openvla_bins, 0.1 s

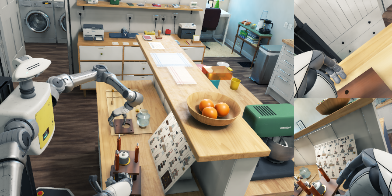R -122 317 1022, -31 -1 95, 95 -9 31, 19, tips 16 33 134, 25 69 135, 6 68 135, -11 69 131. L -197 170 1754, -9 86 50, 98 -1 19, 62, tips 12 -11 134, 25 -90 136, 6 -89 135, -11 -90 131. Base. Camera 1888, 8 -86 -50

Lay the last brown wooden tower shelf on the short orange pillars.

128 128 128 128 128 128 47 128 128 128 128 128 128 128 128 128 128 128 128 128 131 130 128 128 128 145 127 129 128 128 126 127 128 127 128 128 128 128 128 128 128
